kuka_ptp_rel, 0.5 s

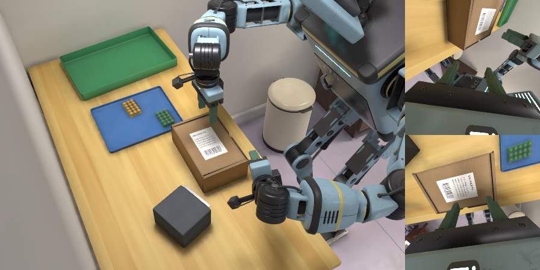R joints 127 12 -79 70 92 -103 60, 580 -50 164, 1 1 -100, -1 -100 -1, 61. L joints 114 43 -77 69 -36 91 -163, 555 185 159, -34 -81 -48, -1 -50 86, 60. Torso joints 362. Base. Camera 993 749 1086, -29 -59 -75, -89 45 -1

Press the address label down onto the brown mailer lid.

R: PTP_REL {A1 6.51, A2 8.48, A3 -4.99, A4 7.22, A5 8.32, A6 0.64, A7 -0.24}
R: GRIP(80.0)
L: PTP_REL {A1 -0.37, A2 -0.12, A3 -0.11, A4 -0.31, A5 -0.05, A6 0.02, A7 -0.36}
SET_torso({t1 2.5})
